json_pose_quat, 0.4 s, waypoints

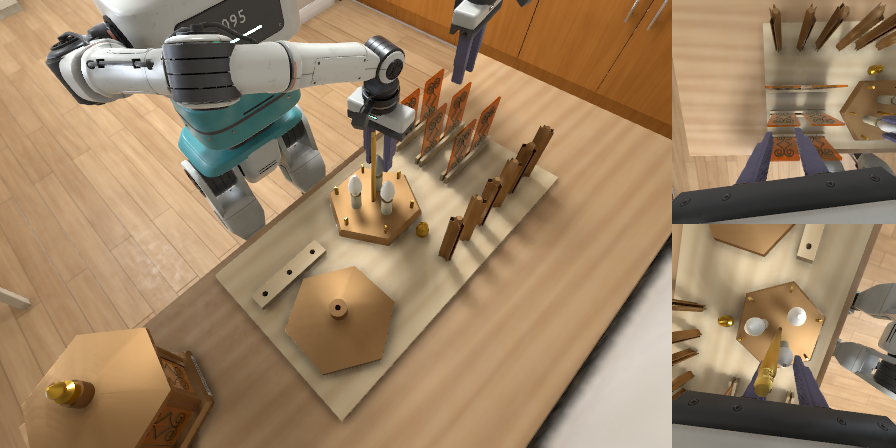R 373 138 124, 0 0 -100, -98 -19 0, 34. L 373 405 211, 0 0 -100, 18 -98 0, 40. Base. Camera 763 -265 781, -43 29 -85, 66 75 -8
{"right": {"position": [0.373, 0.138, 0.124], "rotation": [0.000, 0.771, -0.637, -0.001], "gripper": 0.034}, "left": {"position": [0.373, 0.405, 0.211], "rotation": [0.000, -0.996, -0.090, 0.002], "gripper": 0.040}, "base": [0.000, 0.000, 0.000]}

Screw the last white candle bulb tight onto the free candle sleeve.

{"right": {"position": [0.370, 0.137, 0.124], "rotation": [0.001, 0.919, -0.395, -0.001], "gripper": 0.046}}
